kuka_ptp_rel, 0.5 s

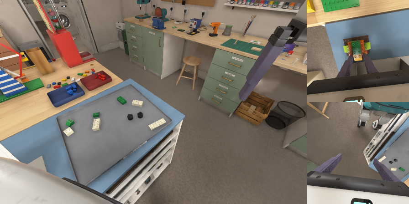R joints 109 36 -73 98 -69 115 -111, 410 -163 1188, 0 0 -100, 0 100 0, 128. L joints 80 129 -111 58 -69 70 -12, -75 776 890, 0 0 -100, 90 -44 0, 42. Torso joints 397. Base. Head 20 45. Camera 146 28 1368, 66 24 -71, 34 -94 0

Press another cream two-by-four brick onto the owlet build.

R: PTP_REL {A1 0.02, A2 -0.08, A3 -0.02, A4 -0.06, A5 -0.01, A6 0.01, A7 0.01}
L: PTP_REL {A1 -7.68, A2 3.54, A3 9.91, A4 10.43, A5 -0.82, A6 3.05, A7 7.58}
